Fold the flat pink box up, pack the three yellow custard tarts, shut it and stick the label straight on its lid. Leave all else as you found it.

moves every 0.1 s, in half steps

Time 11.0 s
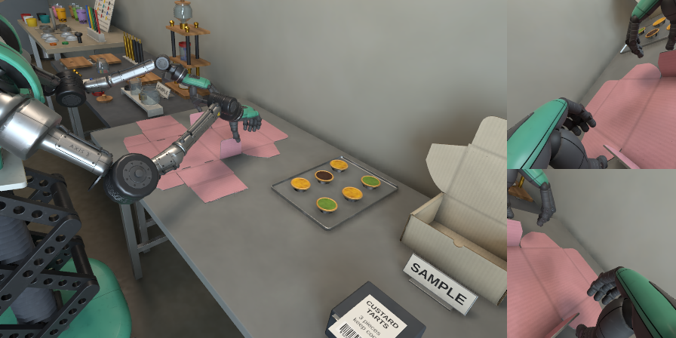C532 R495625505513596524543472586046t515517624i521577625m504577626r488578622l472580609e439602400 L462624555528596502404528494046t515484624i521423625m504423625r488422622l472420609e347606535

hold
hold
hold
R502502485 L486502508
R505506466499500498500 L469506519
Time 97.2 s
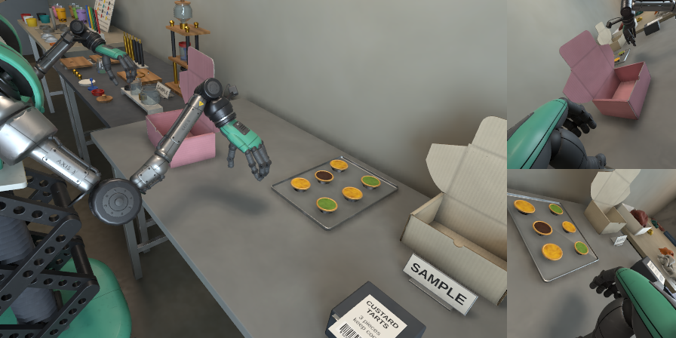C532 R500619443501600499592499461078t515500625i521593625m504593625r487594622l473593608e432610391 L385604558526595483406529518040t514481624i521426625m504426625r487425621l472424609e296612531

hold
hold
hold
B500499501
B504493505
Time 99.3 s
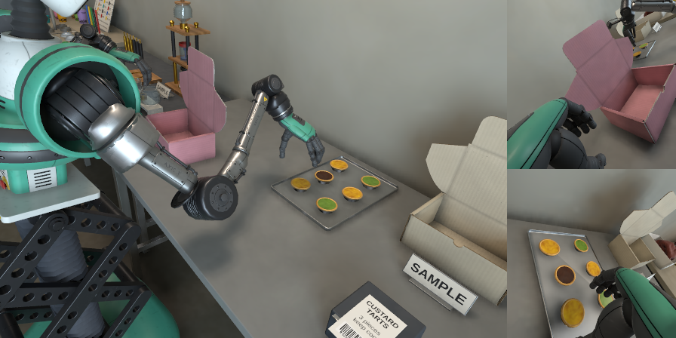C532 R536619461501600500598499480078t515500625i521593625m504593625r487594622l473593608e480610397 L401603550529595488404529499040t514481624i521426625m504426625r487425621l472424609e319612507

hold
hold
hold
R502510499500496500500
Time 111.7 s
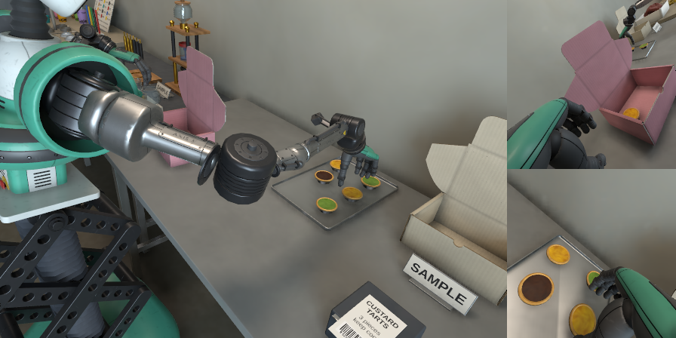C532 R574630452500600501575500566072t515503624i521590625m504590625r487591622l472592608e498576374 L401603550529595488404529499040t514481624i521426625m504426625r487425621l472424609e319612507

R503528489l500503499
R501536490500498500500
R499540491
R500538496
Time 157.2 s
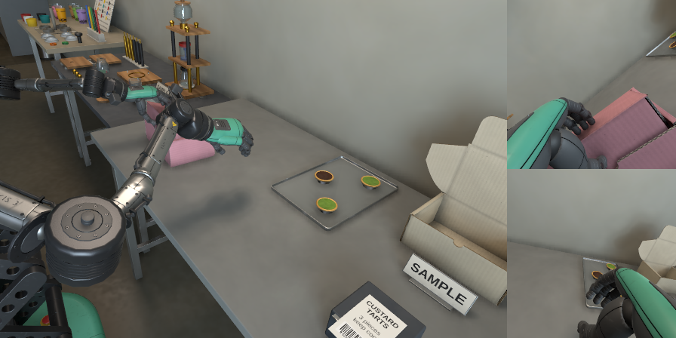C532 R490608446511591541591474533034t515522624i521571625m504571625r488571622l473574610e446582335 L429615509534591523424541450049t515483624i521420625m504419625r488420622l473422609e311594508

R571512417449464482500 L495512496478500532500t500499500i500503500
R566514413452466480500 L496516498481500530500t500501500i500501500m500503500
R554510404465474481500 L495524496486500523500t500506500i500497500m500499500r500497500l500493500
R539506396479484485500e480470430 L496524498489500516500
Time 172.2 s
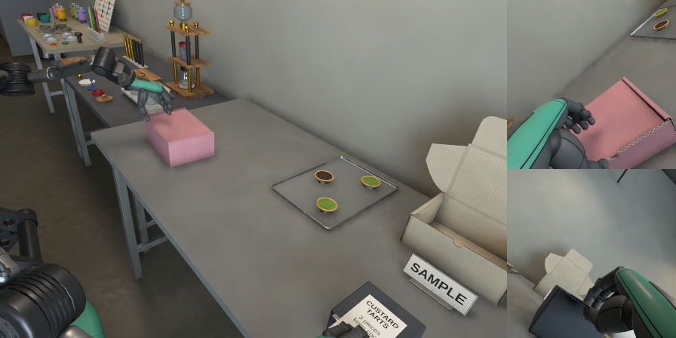C532 R543628330570547555536411529000t516545623i521560625m504560625r487558621l472558609e429603322 L428613508512599508417514446055t515488624i521418625m504418625r488418622l472416609e321591510

R495472496t501509497i500493498m500497499l500499500
R490458495498500501500m500497499
R477444493498500504500t502510496i500493498m500496499
R466436495496500505500t501510496i499493498e440528459
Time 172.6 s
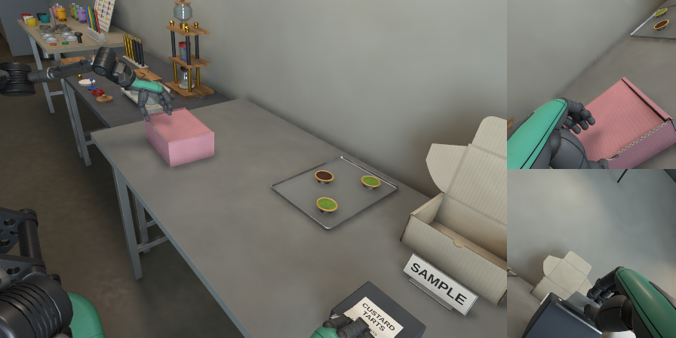C532 R541621329569548554538412530000t516547622i521558625m504559625r488557621l472557609e423608320 L428613508512599508417514446055t515488624i521418625m504418625r488418622l472416609e321591510

R459430495494500506500t501511495i499492497m501495498r500499500l500499500
R456430501494500509500t502512495i499491497
R457432514492500510500t502513494i500490496m500495498
R460442538492500510500t502514494r500499500
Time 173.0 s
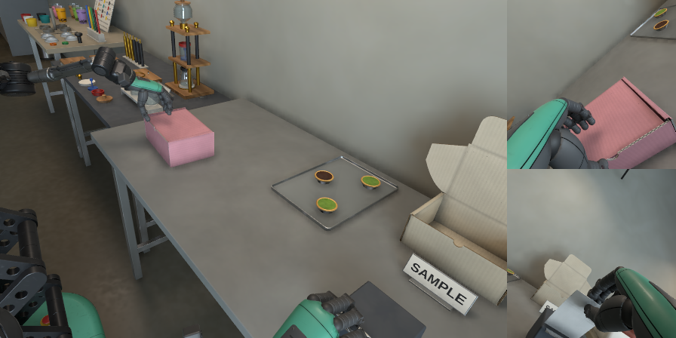C532 R532609329566555551543416534000t516548622i521558625m504559625r488557621l472556609e411610310 L428613508512599508417514446055t515488624i521418625m504418625r488418622l472416609e321591510

R467458569491502512500
R473474594491504515500r500499500e469476453
R478480610490504513500i499490496m501494497r500499500e483454445
R480484613490504513500e502428438
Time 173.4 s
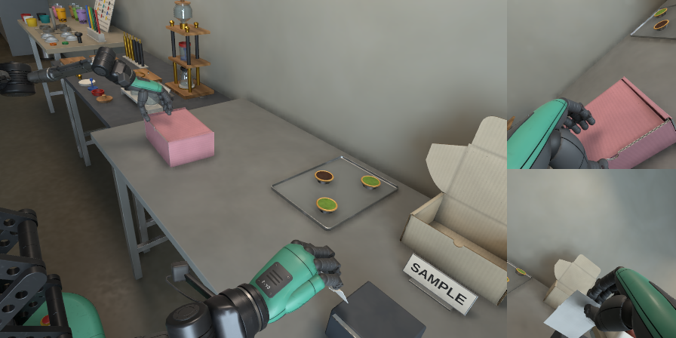C532 R526603345562565545552424538000t516548622i522558625m504559625r488555621l472556609e404605300 L428613508512599508417514446055t515488624i521418625m504418625r488418622l472416609e321591510

R481484603491504512500e518410442
R481488591493502511500e526430465
R482490589495502510500e526486505
R481490596494504513500e531538542
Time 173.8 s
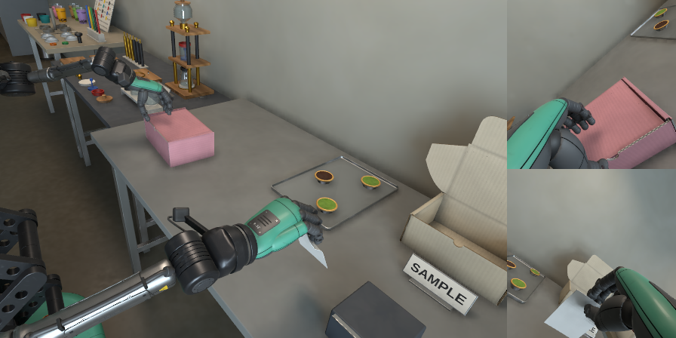C532 R522601364557572540558431542000t516548622i521558625m504558625r488555621l472556609e408593293 L428612508512599508417514446055t515488624i521418625m504418625r488418622l472416609e321591510

R478488605492506514500
R473488608493506511500
R464492606495506508500 L499500503500502500500
R455494603 L500498507499506503500
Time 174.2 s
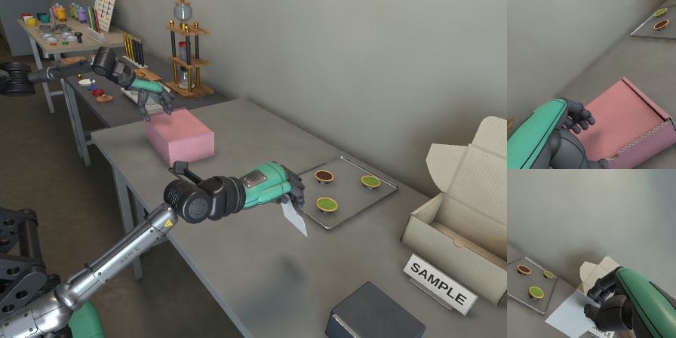C532 R516599386552578534565438543000t516548622i521558625m504558625r488555621l472556609e415604306 L428613508512599508417514446055t515488624i521418625m504418625r488418622l472416609e321591510

R448496602498500501500 L499496517500512504500
R445500602498500501500 L499494529500524507500
R446500603 L499494540499532510500
R446500603 L499492548499536510500
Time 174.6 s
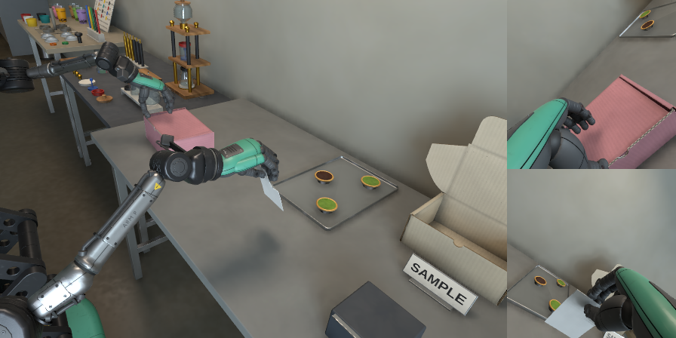C532 R505598407552579533566438543000t516548622i521558625m504558625r488555621l472556609e417612320 L427612513508599506409510459055t515488624i521418625m504418625r488418622l472416609e320588511

R446500603 L499492548499538510500
R445500602 L497490549500540512500
R444500600503500498500 L497490549500540512500
R443502598505500492500 L500492549500540512500
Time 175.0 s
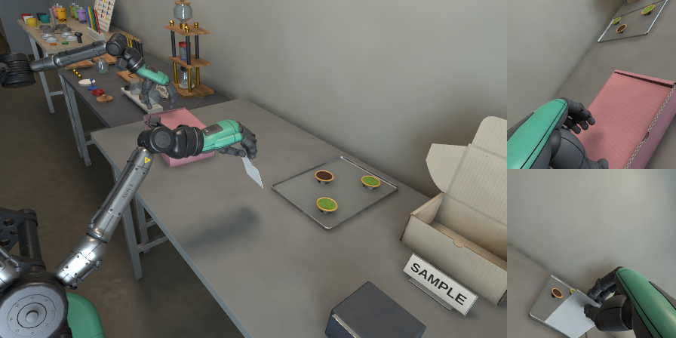C532 R496598425552579533566438543000t516548622i521558625m504558625r488555621l472556609e418619336 L427610521502600505402503481055t515488624i521418625m504418625r488418622l472416609e321585513

R441504599509498488500 L500494549500540512500
R439504599511498484500 L499492548500540512500
R438506597511500484500e457524568 L499492548500540512500
R436504598510500482500e473512556 L499492548500538512500
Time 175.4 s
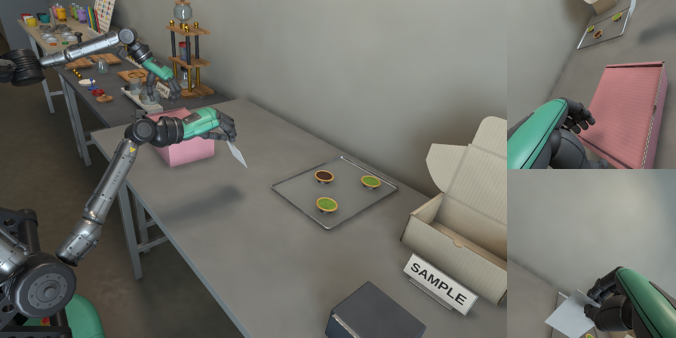C532 R484598446559571538560430539000t516548622i521558625m504558625r488555621l472556609e410625351 L426609531495600504401495509055t515488624i521418625m504418625r488418622l472416609e329582513

R438504597512500481500e500498542 L499492548500538512500
R438504597512500481500e520488537 L498492546500538512500
R438504597513500483500e529480543 L499494540500534512500
R436502598511500484500e532474553 L498494532501526509500
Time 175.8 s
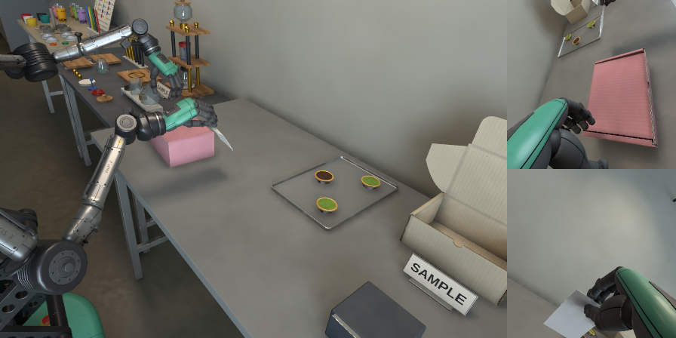C532 R469598468568559544549419532000t516548622i521558625m504558625r488555621l472556609e412623360 L426608542488599506408487538055t515488624i521418625m504418625r488418622l472416609e340577512

R434502595509498488500e514478564 L498496520500518504500
R432504591506500491500e488486573 L499498510501508502500
R429506591505500492500e469490580 L499498503
R424506591504500495500e474482580
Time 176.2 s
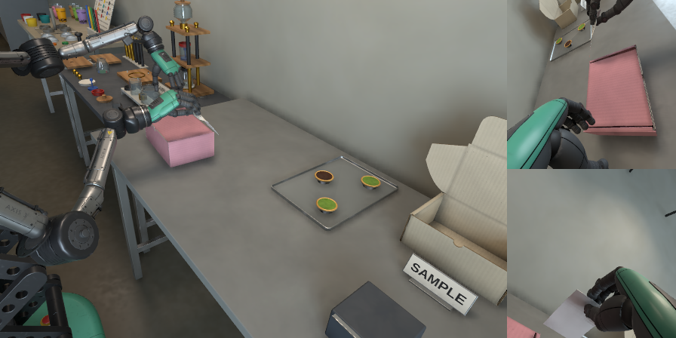C532 R457599485572552546543414528000t516548622i521558625m504558625r488555621l472556609e411619375 L426607544486599507412484545055t515488624i521418625m504418625r488418622l472416609e345574511

R424506591502498496500e493466580
R430506588502498496500e509448579
R436512579502500496500e510442574
R446518566e503448566
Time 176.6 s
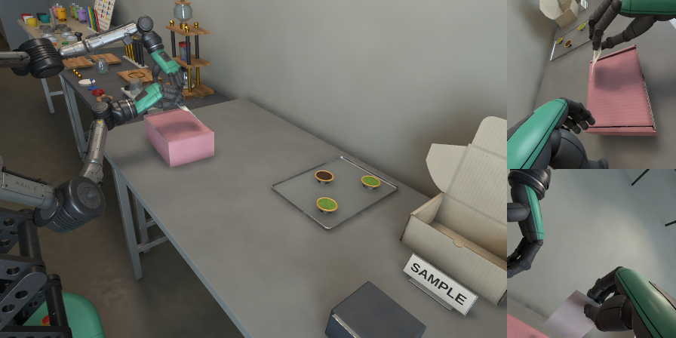C532 R441600505574547548539412526000t516548622i521558625m504558625r488555621l472556609e411610391 L426607544486599507412484545055t515488624i521418625m504418625r488418622l472416609e345574511

R458524549e495458553
R472522534e492472533
R484514519500498500500e493484519
R493508507e497494507
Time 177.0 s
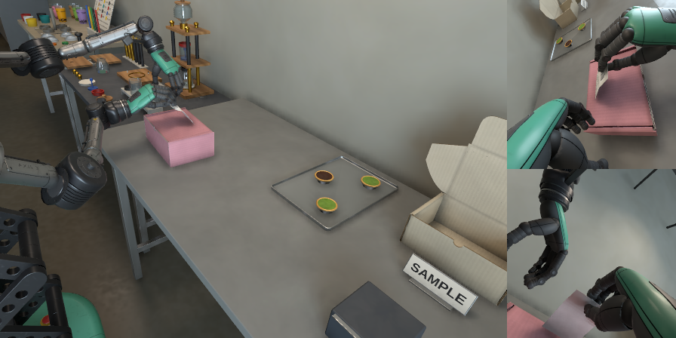C532 R435605513575547548539411526000t516548622i521558625m504558625r488555621l472556609e410604399 L425607544486599507412484545055t515488624i521418625m504418625r488418622l472416609e345574511

R498502501
hold
hold
hold
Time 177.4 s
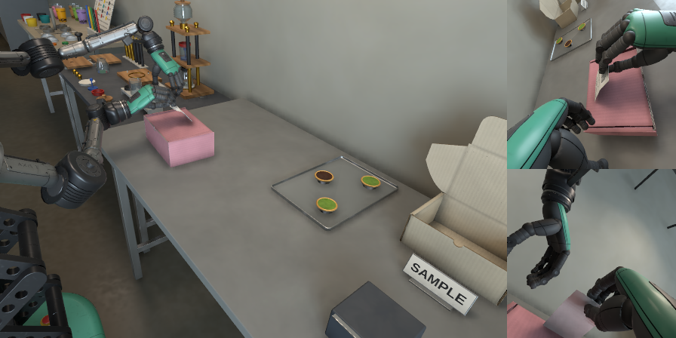C532 R435605513574547548539412526000t516548622i521558625m504558625r488555621l472556609e410604399 L426607544486599507412484545055t515488624i521418625m504418625r488418622l472416609e345574511

Rt502513494i499489496m500494497r500499500
L499498498
hold
L499498498
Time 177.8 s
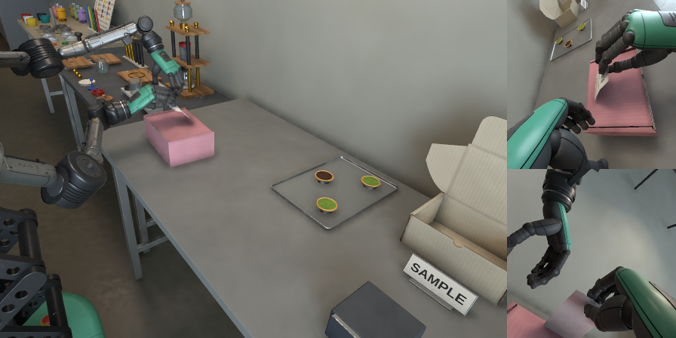C532 R435605513574547548539412526000t516548622i521558625m504558624r488554621l472556609e410604399 L425607544486599507412484545055t515488624i521418625m504418625r488418622l472416609e344574511

hold
hold
R500500500
R501500502e508492502
R502502503500498500500e512488504
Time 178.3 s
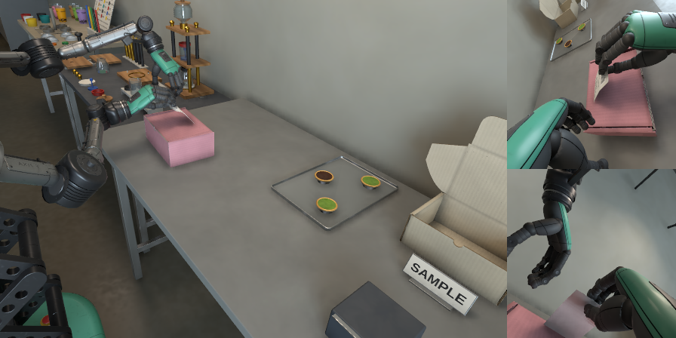C532 R435605513574547548539411526000t516548622i521558625m504558624r488554621l472556609e410603399 L425607544486599507412484545055t515488624i521418625m504418625r488418622l472416609e344574511

R505506504e514488503 L502500499
R501518502501498502500e511490503 L505500492
R494526499e510488501 L513502483
R490534495e508490502 L528506462
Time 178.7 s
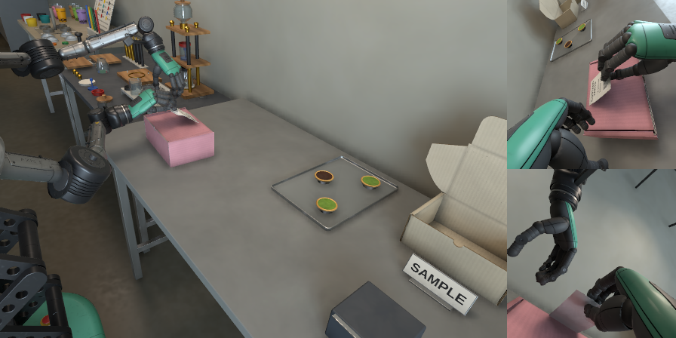C532 R435609513573547549539412526000t516548622i521558625m504558624r488554621l472556609e413601400 L427607542486599507412484544055t515488624i521418625m504418625r488418622l472416609e345575511

R486536492498498504500e506494501 L543510441
R487534490494500509500e502502496 L554516427
R488526491493500511500 L557514425
R489520493493500511500 L547518436
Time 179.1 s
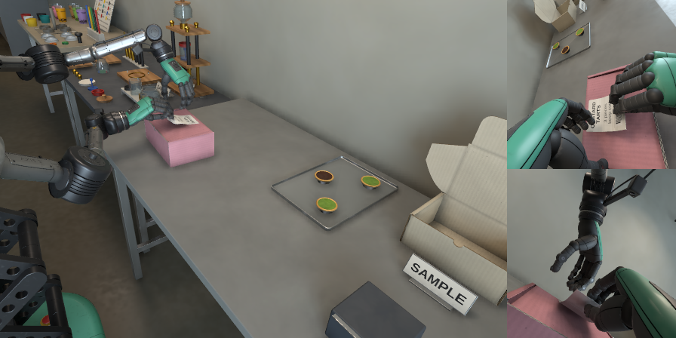C532 R432616512571552548544415529000t516548622i521558625m504558624r488554621l472556609e413601400 L438610528486599507412484545055t515488624i521418625m504418625r488418622l472416609e349577508

R492512495494500509500 L535522453
L516526476
L504528491
R500500500 L498528501
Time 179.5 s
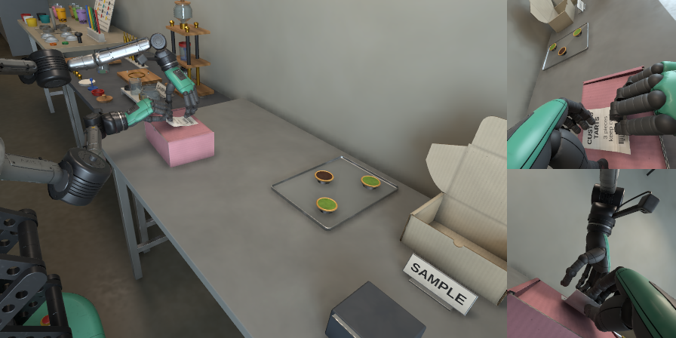C532 R431617511569555546546417531000t516548622i521558625m504558624r488554621l472556609e413602399 L441616523486599507412484544055t515488624i521418625m504418625r488418622l472416609e351580506

L498526504
L498520504
L499512503
hold
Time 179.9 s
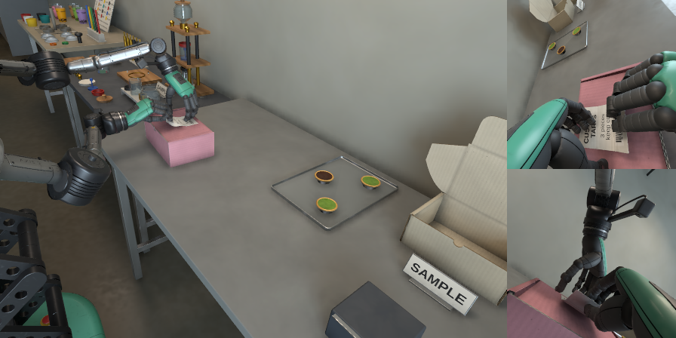C532 R431617511569555546546417531000t516548622i521558625m504558624r488554621l472556609e413602399 L441618524487599507412485545054t515488624i521419625m504419625r488418622l472416609e351582506

Rt502512495r500499500 L497510502
hold
Li500499501m500498501
hold
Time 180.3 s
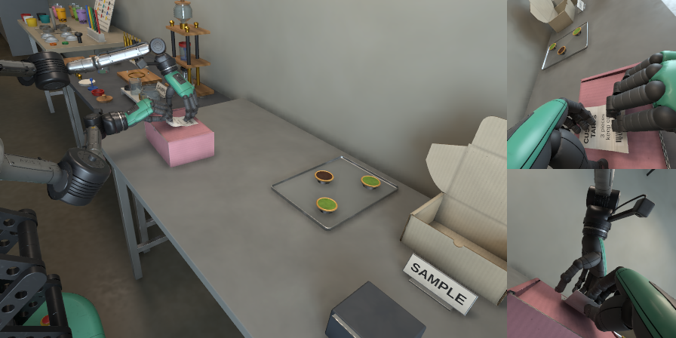C532 R431617511569555546546417531000t516548622i521558625m504558624r488553621l472556609e413602399 L441619524487599507412486545054t515488624i521419625m504419625r488418622l472416609e351582506

R500498500t501506498i499494498m500497499
Rt499500500i500499500m500499500
R500496500t500499500i500501500m500501500r500501500l500501500 Li500499500
R503496501t500498500i500502500m500502500r500502500l500502500
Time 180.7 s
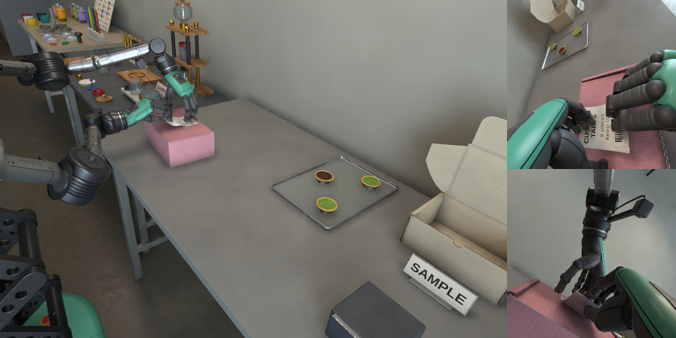C532 R431617511569555546546417531000t516546623i521559625m504559625r488554621l472556609e413602399 L441619524487599507412486545054t515488624i521419626m504419625r488418622l472416609e350582506

R503496501t500498500i500502500m500503500r500503500l500503500 Li500498500
R501496502t500497500i500503500m500503500r500504500l500504500
R501496502t499485501i500508500m500508500r500510500l500507500 Lm500498501
R501496502t499481501i500506500m500506500l500507500
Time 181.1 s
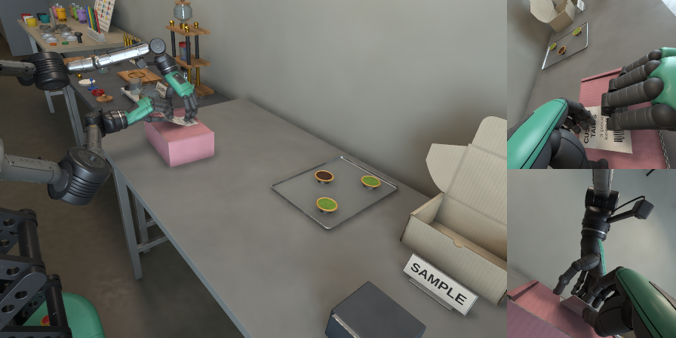C532 R432616511569555546546417531013t516537624i521565625m504565625r488561621l472563609e413601399 L441619524487599507412486545054t515488624i521419626m504419625r488418622l472416609e350582506

Rt499481500i500502500m500502500l500507500
R500498500t499487499r500503501 Lm500497501
hold
Rt498496500
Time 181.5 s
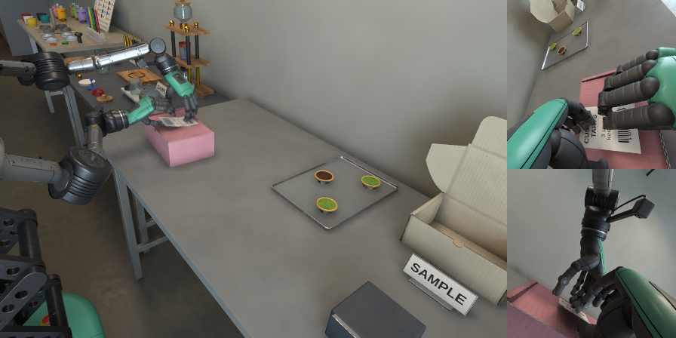C532 R432616511569555546546417531028t516522623i521565625m504566625r488566622l472568609e413601399 L441619524487599507412486545054t515488624i521419626m504419625r488418622l472416609e350582506

Rt498499501 Lm499497501
Rt498501501
Rt498502501
Rt498503500 Li500498499
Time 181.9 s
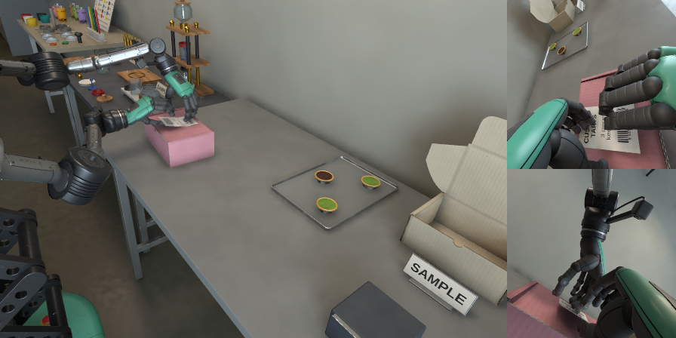C532 R431616511569555547546417531027t515523624i521565625m504565625r488566622l472568609e413601399 L441619524487599507412486545054t515488624i521418626m504419625r488418622l472416609e350582506

Rt498503500 Lm499497500
Rt498504500
Rt500503500 L499508503i500500501m499496501
Rt501503500
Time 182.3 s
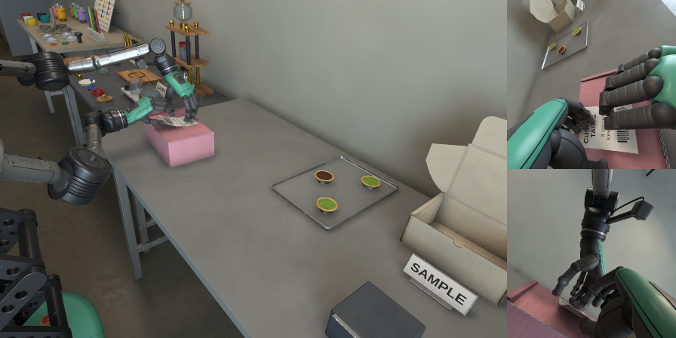C532 R431616511569555546546417531023t514527624i521565625m504565625r488566622l472568609e413601399 L441619524487599507412485545055t515488624i521417625m503418625r488418622l472416609e350582506

hold
R498502501t501501500 Li500501500m500497501
R492502498
R482500494
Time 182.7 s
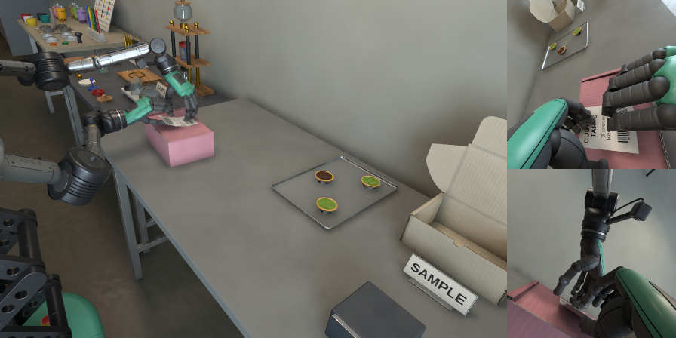C532 R430616511569555547546417531022t515528624i521565625m504565625r488566622l472568609e413601399 L441619524487599507412486545055t515488624i521418625m504418625r488418622l472416609e351582506

R473500486498500501500 Lm501497501
R472498477498500504500
R487492463497500507500 L498506501
R513482448495500510500e546500460 L498502501i499501500
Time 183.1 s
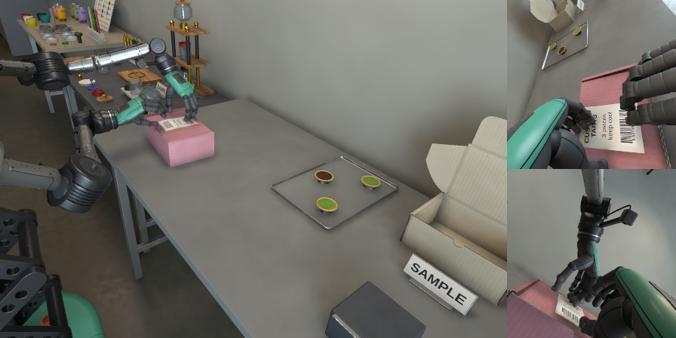C532 R426615506568558546548418532022t515528624i521565625m504565625r488566622l472568609e414604396 L441619524487599507412486544055t515488624i521418625m504418625r488418622l472416609e351582506

R543472432489500516500e570490443 L498490501
R565468423487500517500e576488430 L493480497
R582470419487500517500e568490420 L481476488m500500501
R590472421487500517500e560488418 L469482479m500502499
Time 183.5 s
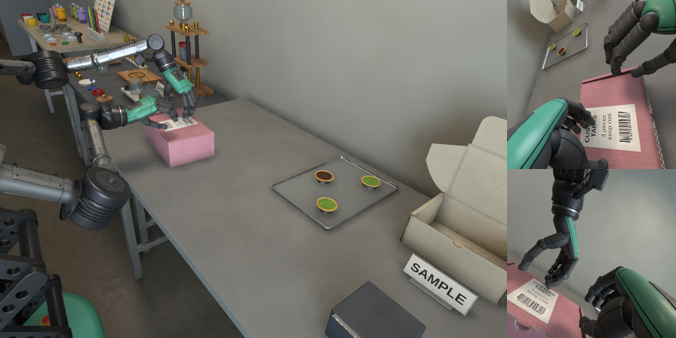C532 R440610489559570540558428539022t515528624i521565625m504565625r488566622l472568609e428602383 L439615523486599507412484544056t515488624i520419625m504416626r488418622l472416609e349581507

R593474426489500516500e553482418 L460492473i501500500m500503499
R594478428489500516500e548480421 L464504475
R594478431491500515500e542476423 L477516486
R583480437492500514500e534476432 L492524495
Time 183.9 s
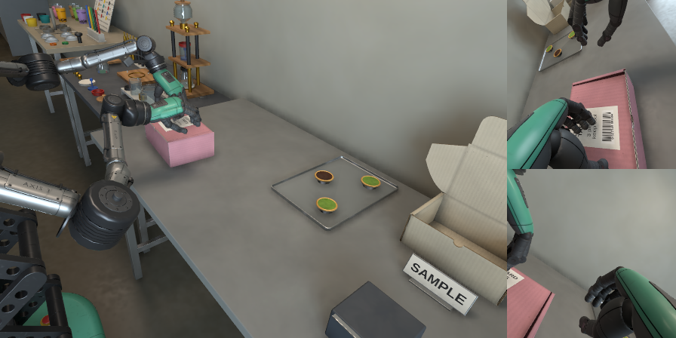C532 R458606475551579535565439545022t515528624i521565625m504565625r488566622l472568609e438598366 L433617519486599507412484544054t515488624i521419625m504418625r488418622l472416609e341584509

R562484452495500510500 L500526500
R539492469494500506500 L501518502
R518496487 L501506502
L498496501
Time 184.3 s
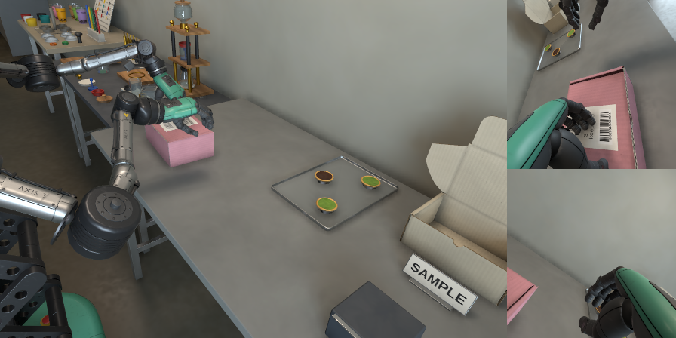C532 R465604469548582532567442546022t515528624i521565625m504565625r488566622l472568609e441595358 L433619519486599507412485545054t515488624i521419625m504419625r488418622l472416609e341585509

R499500503500502500500 L497482499i499499500
L489474493
L472476482i500499500
R499500498 L461488475
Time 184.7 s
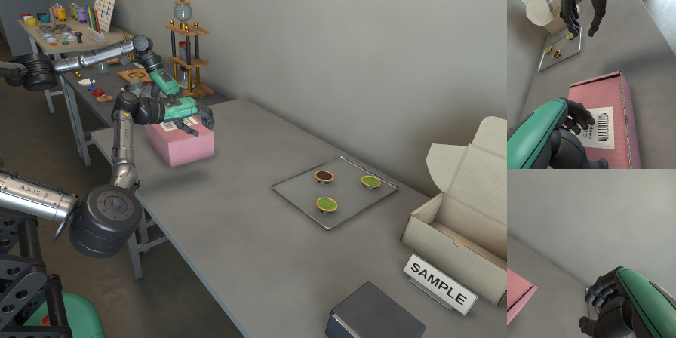C532 R465605469548582532568443546022t515528624i521565625m504565625r488566622l472568609e441595359 L429615517486599507412484544055t515488624i521418625m504418625r488418622l472416609e339585510

L461500475
L472510482
L485522491
L496528498e489504502
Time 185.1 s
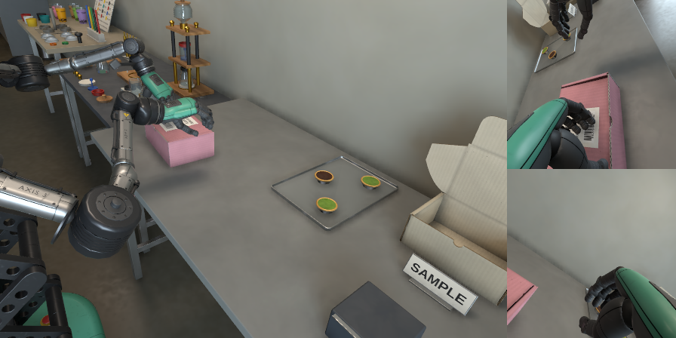C532 R465605469548582532568442546022t515528624i521565625m504565625r488566622l472568609e441596359 L424618514486599507412484544055t515488624i521418625m504418625r488418622l472416609e332586511

L501524502
L503512501
L502500499
L502488499500500500500
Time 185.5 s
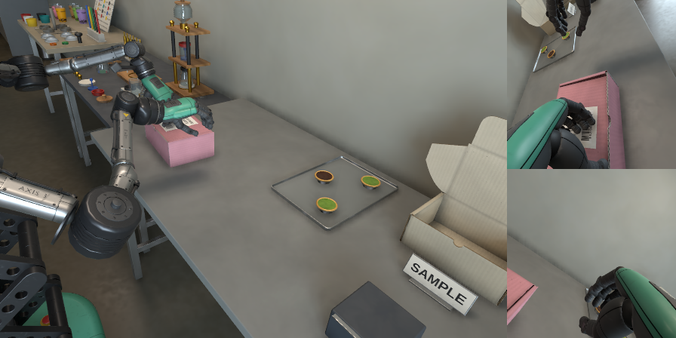C532 R465605469548582532568442546022t515528624i521565625m504565625r488566622l472568609e441596359 L425619514486599507412484544054t515488624i521418625m504419625r488418622l472416609e331586511

L502470499
L496456512499496498500
R499498498 L486456539500492496500
L475462570499488494500
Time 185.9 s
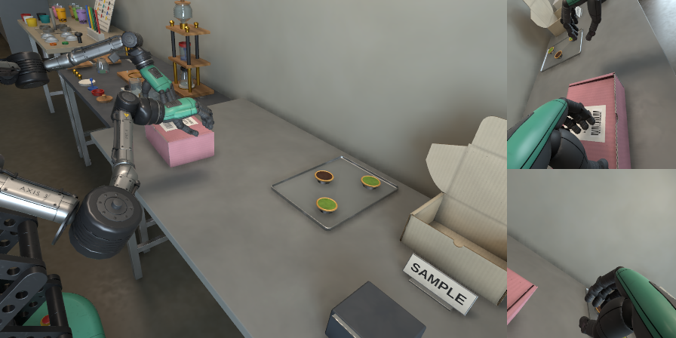C532 R465605469548582532568442546022t515528624i521565625m504565625r488566622l472568609e441596359 L423611518488599506410487541055t515488624i521418625m504418625r488418622l472416609e331584512

L468470593498484492500
L465472604496482490500
L464474609495482489500
L464474606496484490500
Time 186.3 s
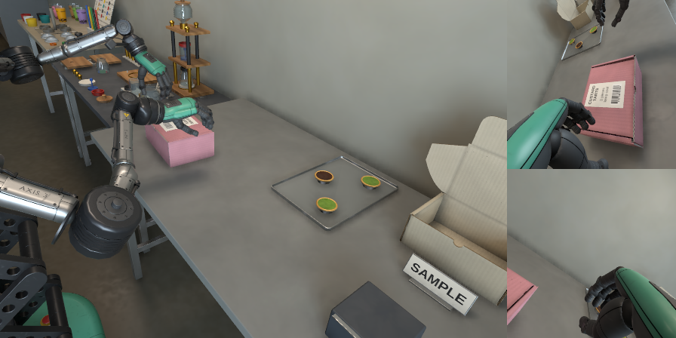C532 R465605469548582532568442546022t515528624i521565625m504565625r488566622l472568609e441596359 L417606539495600502405494531055t515488624i521418625m504418625r488418622l472416609e326581514

L465476604496484490500
L469478592498484492500
L475482570499488494500
L484488543500492496500
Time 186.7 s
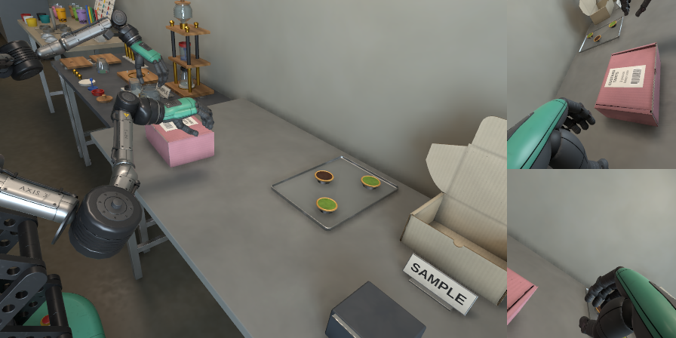C532 R465605469548582532568442546022t515528624i521565625m504565625r488566622l472568609e441596359 L411602556500600500402500522055t515488624i521418625m504418625r488418622l472416609e326578515

L493496519
hold
hold
hold
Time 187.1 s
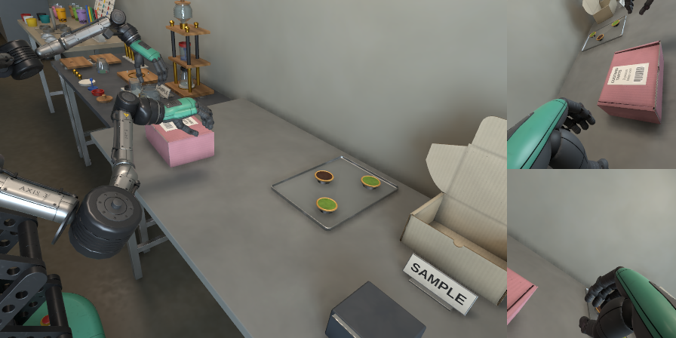C532 R465605469548582532568442546022t515528624i521565625m504565625r488566622l472568609e441596359 L411602557500600500402500521055t515488624i521418625m504418625r488418622l472416609e326577515

hold
hold
hold
L500498500
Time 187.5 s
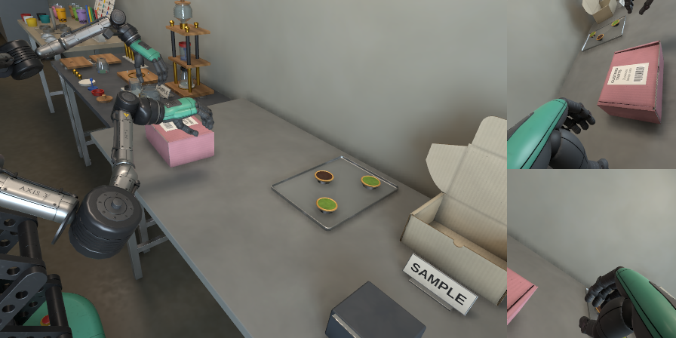C532 R465605469548582532568442546022t515528624i521565625m504565625r488566622l472568609e441596359 L411602557500600500402500521055t515488624i521418625m504418625r488418622l472416609e326577515

hold
hold
hold
hold
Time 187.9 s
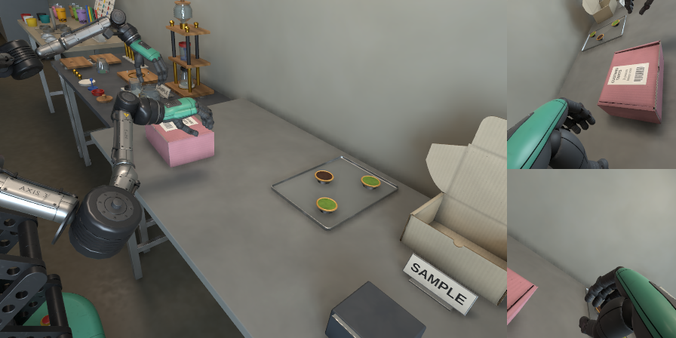C532 R465605469548582532568442546022t515528624i521565625m504565625r488566622l472568609e441596359 L411602557500600500402500521055t515488624i521418625m504418625r488418622l472416609e326577515

done
